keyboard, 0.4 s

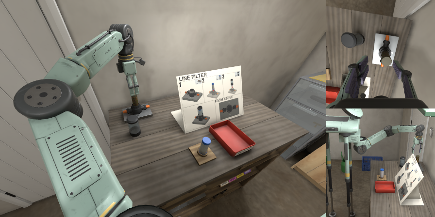R -163 313 550, 1 100 -2, -49 2 87, 64. Base. Head -21 39. Camera 508, 0 63 78, 100 0 0

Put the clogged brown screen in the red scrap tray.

> a1 f18 w12 x3
